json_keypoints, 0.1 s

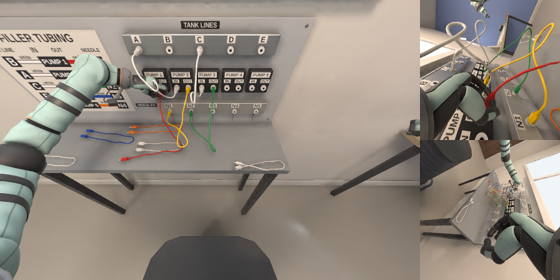R 338 -444 1152, 45 -12 -88, 26 97 1, 0, tips 15 30 91, 16 48 92, 5 36 62. L 617 183 1071, 45 -31 -84, 1 94 -34, 3, tips 14 -28 90, 15 -49 92, 5 -37 53. Base. Head 0 43. Camera 135 -1 1373, 65 0 -76, 0 -100 0
{"right": {"points": [284.1, -429.9, 1258.1, 335.9, -453.4, 1151.9, 341.0, -434.0, 1152.0], "thumb": [14.8, 30.1, 90.6], "index": [15.7, 48.0, 91.7], "middle": [5.4, 36.5, 62.5]}, "left": {"points": [563.2, 220.4, 1171.9, 616.9, 194.1, 1067.3, 616.7, 172.8, 1075.0], "thumb": [14.3, -28.0, 89.8], "index": [15.1, -49.2, 91.8], "middle": [5.5, -37.5, 52.8]}, "base": [0.0, 0.0, 0.000], "head": [0.000, 0.749]}

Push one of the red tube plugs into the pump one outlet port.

{"right": {"points": [284.9, -429.5, 1258.0, 336.6, -453.2, 1151.9, 341.8, -433.4, 1151.9], "thumb": [14.7, 30.2, 90.6], "index": [15.7, 48.2, 91.8], "middle": [5.4, 36.4, 62.6]}, "left": {"points": [563.5, 220.3, 1171.1, 617.3, 192.9, 1066.9, 617.2, 174.1, 1073.7], "thumb": [16.3, -33.0, 88.8], "index": [16.1, -43.2, 88.8], "middle": [5.5, -37.6, 52.3]}}
